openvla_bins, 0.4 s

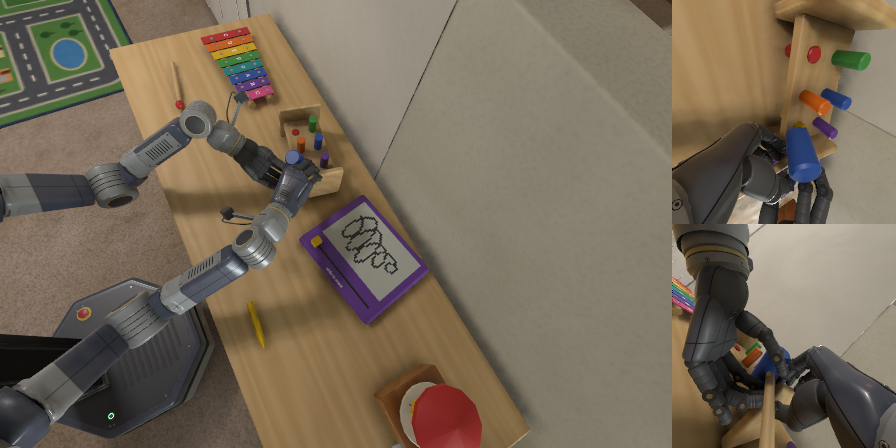R -80 -113 786, 32 -27 91, 28 -89 -36, 25, tips 14 27 124, 21 61 126, 4 73 126, -13 66 122, -27 64 109. L -109 -126 779, 88 45 -12, -2 -21 -98, 27, tips 14 -32 124, 21 -72 126, 4 -74 125, -13 -71 121, -28 -100 105. Camera 797, 12 -37 -92

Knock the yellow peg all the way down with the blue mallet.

128 128 128 128 128 128 26 128 128 128 128 128 128 128 128 128 128 128 128 128 128 128 127 128 129 133 110 114 69 128 127 128 128 127 128 128 128 128 128 128 128 128 128 128
